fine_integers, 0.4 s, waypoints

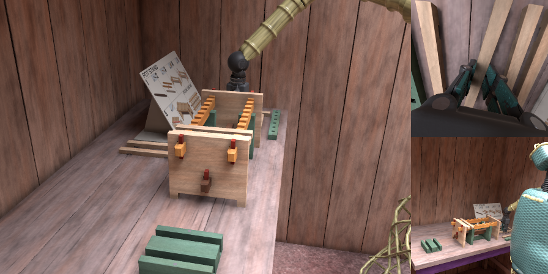R 724 -486 36, -1 0 -100, 97 -25 0, 23. Base. Camera 610 1067 621, 14 -91 -40, -99 -16 0
72402,-48593,3635,-24798,-19276,99,2323,0,0,0

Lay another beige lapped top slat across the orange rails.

72532,-47744,20094,-25162,-18907,41,0,-1,4,0
